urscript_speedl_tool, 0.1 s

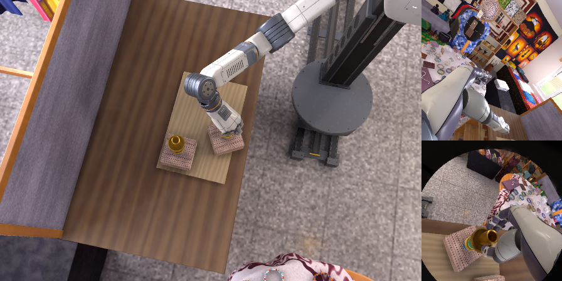R 76 1213 389, -1 100 0, 80 1 -59, 33, tips 15 23 124, 24 71 125, 6 70 126, -10 40 66, -21 39 59. L 620 857 243, -98 20 -6, -6 2 100, 96, tips 15 12 123, 21 -106 124, 4 -106 125, -13 -107 122, -28 -104 102. Camera 1409, 2 96 26, 100 -2 0

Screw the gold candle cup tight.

speedl(in_tool([-0.007, 0.000, -0.003, 0.09, -0.02, -0.19]), a=5) # right
rq_move(169) # right
set_thumb([0.000, 0.000, 0.000]) # right
set_index([0.000, 0.000, 0.000]) # right
set_middle([0.000, 0.000, 0.000]) # right
set_ring([0.000, 0.000, 0.000]) # right
set_little([0.000, 0.000, 0.000]) # right
speedl(in_tool([0.000, 0.000, 0.000, 0.00, 0.00, 0.00]), a=5) # left
rq_move(0) # left
set_thumb([0.000, 0.000, 0.000]) # left
set_index([0.000, 0.000, 0.000]) # left
set_middle([0.000, 0.000, 0.000]) # left
set_ring([0.000, 0.000, 0.000]) # left
set_little([0.000, 0.000, 0.000]) # left
